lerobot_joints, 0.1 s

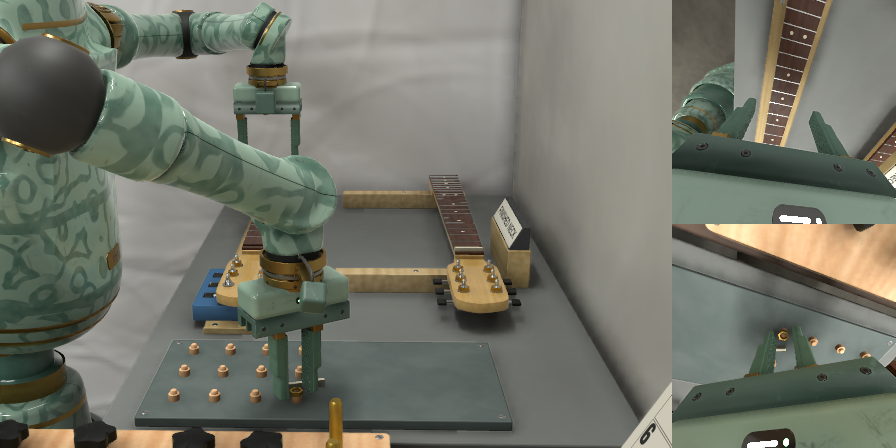R joints 108 57 -127 111 -114 74 -88, 430 -304 21, 0 0 -100, -86 -51 0, 24. L joints 81 76 -71 134 128 -117 6, 343 314 141, 0 0 -100, 100 0 0, 75. Torso joints 336. Base. Camera 502 -1183 469, -3 96 -29, 100 3 -1
{"right_j1.pos": 108.3, "right_j2.pos": 56.9, "right_j3.pos": -126.6, "right_j4.pos": 111.0, "right_j5.pos": -114.3, "right_j6.pos": 73.6, "right_j7.pos": -88.1, "right_grip.pos": 22, "left_j1.pos": 80.5, "left_j2.pos": 76.2, "left_j3.pos": -70.8, "left_j4.pos": 134.2, "left_j5.pos": 128.5, "left_j6.pos": -117.0, "left_j7.pos": 6.3, "left_grip.pos": 68, "t1.pos": 336.1, "forward.pos": 0.0, "left.pos": 0.0, "turn_left.pos": 0.0}

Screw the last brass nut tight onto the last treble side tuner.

{"right_j1.pos": 108.3, "right_j2.pos": 56.9, "right_j3.pos": -126.6, "right_j4.pos": 110.8, "right_j5.pos": -114.3, "right_j6.pos": 73.6, "right_j7.pos": -88.3, "right_grip.pos": 0, "left_j1.pos": 80.5, "left_j2.pos": 76.2, "left_j3.pos": -70.8, "left_j4.pos": 134.2, "left_j5.pos": 128.4, "left_j6.pos": -117.0, "left_j7.pos": 6.3, "left_grip.pos": 68, "t1.pos": 336.1, "forward.pos": 0.0, "left.pos": -0.1, "turn_left.pos": 0.0}
